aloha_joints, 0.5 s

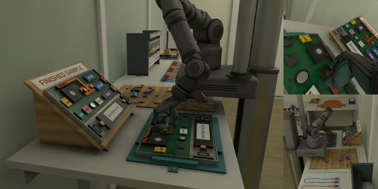R joints -44 56 45 112 79 -62 -40, 183 408 787, -4 2 -100, 97 26 -3, 5, tips 14 26 91, 15 49 92, 6 38 58. Torso joints 556. Base. Camera 91 1098 1124, 22 -93 -30, -97 -23 -1
[-0.776, 0.982, 0.783, 1.958, 1.382, -1.076, -0.698, 0.07, 0.014, 0.026, 0.091, 0.015, 0.049, 0.092, 0.006, 0.038, 0.058, 0.556, 0.000, 0.000, 0.000]

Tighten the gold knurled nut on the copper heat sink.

[-0.778, 0.985, 0.781, 1.956, 1.381, -1.076, -0.697, 0.10, 0.006, 0.025, 0.090, 0.024, 0.051, 0.091, 0.006, 0.038, 0.058, 0.556, 0.000, 0.000, 0.000]
